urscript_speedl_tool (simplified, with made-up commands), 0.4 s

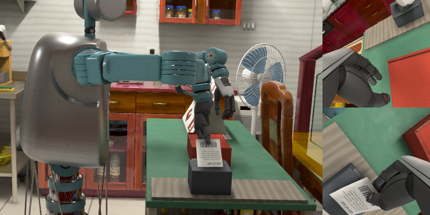R 160 371 1395, 23 63 -74, -2 77 64, 0, tips 15 40 124, 21 51 124, 4 50 125. L 240 335 1684, -7 99 12, -48 -14 86, 30, tips 15 -25 125, 21 -69 125, 4 -69 126. Base. Camera 510, 1 19 98, 100 -4 0

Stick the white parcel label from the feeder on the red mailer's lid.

right: speedl(in_tool([-0.006, -0.090, -0.091, -0.77, -0.14, -0.01]), a=5)
right: rq_move(254)
right: set_thumb([0.000, 0.000, 0.000])
right: set_index([0.000, 0.000, 0.000])
right: set_middle([0.000, 0.000, 0.000])
left: speedl(in_tool([0.000, 0.000, 0.000, 0.00, 0.00, 0.00]), a=5)
left: rq_move(176)
left: set_thumb([0.000, 0.000, 0.000])
left: set_index([0.000, 0.000, 0.000])
left: set_middle([0.000, 0.000, 0.000])
set_base([0.000, 0.000, 0.000])
